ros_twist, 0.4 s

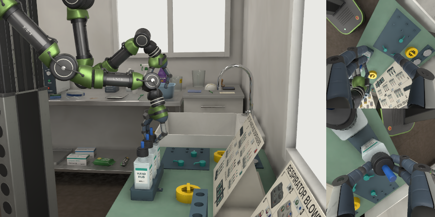R 507 161 170, -29 4 -96, -95 10 29, 34, tips 0 -24 144, 12 27 146, -12 26 146. L 429 349 360, 0 0 -100, 64 77 0, 54, tips 0 36 145, 12 -35 146, -12 -35 146. Base. Camera 1266 -1051 592, -49 85 -20, 87 50 -2

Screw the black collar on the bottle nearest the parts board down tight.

right_twist: {linear: {x: -0.005, y: -0.005, z: -0.001}, angular: {x: 0.01, y: 0.00, z: -2.00}}
right_gripper: {position: 0.019}
right_thumb: {thumb_x: 0.000, thumb_y: 0.000, thumb_z: 0.000}
right_index: {index_x: 0.000, index_y: 0.000, index_z: 0.000}
right_middle: {middle_x: 0.000, middle_y: 0.000, middle_z: 0.000}
left_twist: {linear: {x: 0.000, y: 0.000, z: 0.000}, angular: {x: 0.00, y: 0.00, z: 0.00}}
left_gripper: {position: 0.055}
left_thumb: {thumb_x: 0.000, thumb_y: 0.000, thumb_z: 0.000}
left_index: {index_x: 0.000, index_y: 0.000, index_z: 0.000}
left_middle: {middle_x: 0.000, middle_y: 0.000, middle_z: 0.000}
cmd_vel: {linear: {x: 0.000, y: 0.000}, angular: {z: 0.000}}
